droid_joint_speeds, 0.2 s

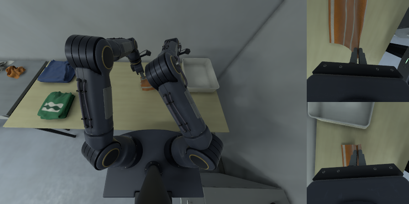R joints -47 67 -68 74 24 60 70, 593 -164 258, 14 -30 -94, -97 -26 -6, 4. L joints -29 47 -28 78 16 65 -73, 534 72 260, -8 -24 -97, -96 -25 14, 4. Torso joints 579. Base. Head 0 62. Camera 39 0 813, 47 0 -88, 0 -100 0

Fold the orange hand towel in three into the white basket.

[0.02, -0.23, 0.03, -0.08, -0.09, -0.02, -0.32, 0.96, -0.04, -0.09, 0.00, -0.14, 0.12, 0.31, 0.38, 0.97, 0.000, 0.000, 0.000, 0.00, 0.00, 0.00]
